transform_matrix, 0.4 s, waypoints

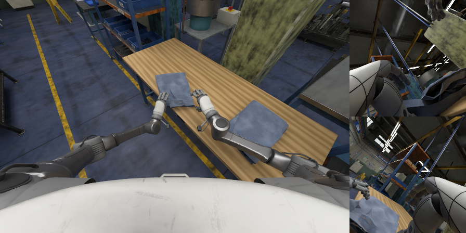R 581 -121 151, 70 26 -67, 63 23 74, 64, tips 12 11 134, 25 91 136, 6 91 136, -11 91 132. L 675 57 52, 88 -25 -41, -39 11 -91, 64, tips 12 -11 134, 25 -90 135, 6 -91 135, -11 -91 132. Base. Head 0 57. Camera 124 -1 694, 54 0 -84, 0 -100 0
right matrix: -0.342 0.631 0.697 0.581 0.940 0.228 0.255 -0.121 0.003 0.742 -0.670 0.151; gripper: 0.064; thumb: 0.012 0.011 0.134; index: 0.025 0.091 0.136; middle: 0.006 0.091 0.136; ring: -0.011 0.091 0.132
left matrix: -0.273 -0.390 0.879 0.675 -0.962 0.109 -0.250 0.057 0.001 -0.914 -0.405 0.052; gripper: 0.064; thumb: 0.012 -0.011 0.134; index: 0.025 -0.090 0.135; middle: 0.006 -0.091 0.135; ring: -0.011 -0.091 0.132
base: 0.000 0.000 0.000
head: -0.001 1.000

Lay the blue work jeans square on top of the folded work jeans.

right matrix: -0.343 0.628 0.698 0.581 0.939 0.231 0.254 -0.121 -0.001 0.743 -0.669 0.151; index: 0.025 0.090 0.136; middle: 0.006 0.090 0.136; ring: -0.011 0.092 0.131
left matrix: -0.271 -0.404 0.874 0.682 -0.962 0.110 -0.248 0.045 0.004 -0.908 -0.418 0.053; gripper: 0.063; thumb: 0.012 -0.012 0.134
base: 0.000 0.000 -0.001
head: -0.001 0.998
